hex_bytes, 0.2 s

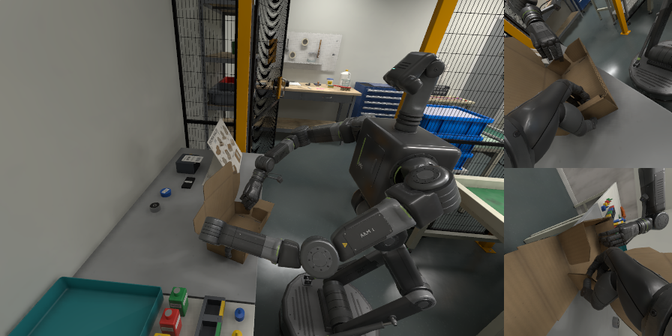R 5 674 812, -47 88 1, -3 0 -100, 0, tips 18 36 106, 19 50 108, 7 45 63, -10 43 56, -22 42 51. L -39 693 581, 0 100 0, -36 0 -93, 30, tips 15 -26 123, 21 -67 125, 4 -74 125, -12 -73 121, -27 -71 109. Base. Camera 1523, 3 49 87, 100 -5 0

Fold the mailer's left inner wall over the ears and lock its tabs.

800800800800800800FEA800800800800800800800800800800800800800800800800800800800800800DBD7FE7CA7F180281F7F980081C7F380181380180181B800800800800
